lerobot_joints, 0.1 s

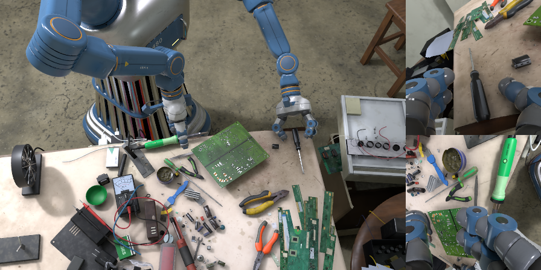R joints 41 55 38 130 -120 61 -54, 419 -224 118, 32 -21 -92, -75 53 -38, 40, tips 0 -72 116, 14 -9 105, -16 -10 107. L joints 41 116 75 55 -53 15 -13, 689 26 31, 67 -65 -36, -74 -53 -41, 56, tips 0 42 112, 16 -32 118, -15 -40 118. Torso joints 228. Camera 826 -655 1196, -27 37 -89, 78 62 2
{"right_j1.pos": 41.1, "right_j2.pos": 55.0, "right_j3.pos": 38.3, "right_j4.pos": 130.0, "right_j5.pos": -120.3, "right_j6.pos": 60.5, "right_j7.pos": -54.0, "right_grip.pos": 35, "right_thumb_x.pos": 0.0, "right_thumb_y.pos": -71.8, "right_thumb_z.pos": 115.6, "right_index_x.pos": 14.5, "right_index_y.pos": -8.8, "right_index_z.pos": 105.5, "right_middle_x.pos": -15.7, "right_middle_y.pos": -10.0, "right_middle_z.pos": 106.5, "left_j1.pos": 40.7, "left_j2.pos": 115.8, "left_j3.pos": 75.4, "left_j4.pos": 55.3, "left_j5.pos": -52.9, "left_j6.pos": 15.2, "left_j7.pos": -12.8, "left_grip.pos": 49, "left_thumb_x.pos": 0.0, "left_thumb_y.pos": 42.1, "left_thumb_z.pos": 112.3, "left_index_x.pos": 15.6, "left_index_y.pos": -32.2, "left_index_z.pos": 118.1, "left_middle_x.pos": -15.2, "left_middle_y.pos": -40.2, "left_middle_z.pos": 117.7, "t1.pos": 227.9}

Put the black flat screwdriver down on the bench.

{"right_j1.pos": 41.1, "right_j2.pos": 55.0, "right_j3.pos": 38.3, "right_j4.pos": 129.9, "right_j5.pos": -120.1, "right_j6.pos": 60.4, "right_j7.pos": -54.1, "right_grip.pos": 35, "right_thumb_x.pos": 0.0, "right_thumb_y.pos": -71.1, "right_thumb_z.pos": 116.1, "right_index_x.pos": 14.4, "right_index_y.pos": -8.9, "right_index_z.pos": 104.9, "right_middle_x.pos": -15.7, "right_middle_y.pos": -10.1, "right_middle_z.pos": 106.5, "left_j1.pos": 40.7, "left_j2.pos": 116.6, "left_j3.pos": 75.6, "left_j4.pos": 54.8, "left_j5.pos": -53.3, "left_j6.pos": 15.4, "left_j7.pos": -13.9, "left_grip.pos": 68, "left_thumb_x.pos": 0.0, "left_thumb_y.pos": 60.1, "left_thumb_z.pos": 111.3, "left_index_x.pos": 15.6, "left_index_y.pos": -40.4, "left_index_z.pos": 117.1, "left_middle_x.pos": -15.2, "left_middle_y.pos": -40.6, "left_middle_z.pos": 116.8, "t1.pos": 227.5}
